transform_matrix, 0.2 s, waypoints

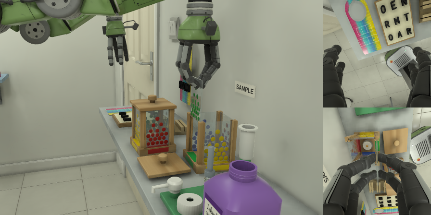R 474 -514 217, 0 -1 -100, -86 51 0, 0, tips 18 -6 146, 18 7 146, -18 7 146, -18 -6 146. L 617 -1 219, 6 -8 -99, -71 -70 1, 126, tips 18 74 147, 18 -74 147, -18 -74 147, -18 74 147. Camera -69 -959 333, 67 70 -25, 72 -69 1
right matrix: -0.512 -0.859 -0.001 0.474 -0.859 0.512 -0.005 -0.514 0.005 -0.002 -1.000 0.217; gripper: 0.000; thumb: 0.018 -0.006 0.146; index: 0.018 0.007 0.146; middle: -0.018 0.007 0.146; ring: -0.018 -0.006 0.146
left matrix: 0.701 -0.710 0.063 0.617 -0.705 -0.704 -0.083 -0.001 0.103 0.014 -0.995 0.219; gripper: 0.126; thumb: 0.018 0.074 0.147; index: 0.018 -0.074 0.147; middle: -0.018 -0.074 0.147; ring: -0.018 0.074 0.147

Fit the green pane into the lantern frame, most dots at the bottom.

right matrix: -0.512 -0.859 -0.001 0.475 -0.859 0.512 -0.005 -0.514 0.005 -0.002 -1.000 0.212; thumb: 0.018 0.010 0.138; index: 0.018 -0.018 0.133; middle: -0.018 -0.015 0.134; ring: -0.018 0.018 0.133
left matrix: 0.701 -0.710 0.063 0.617 -0.705 -0.704 -0.084 -0.002 0.104 0.015 -0.994 0.219
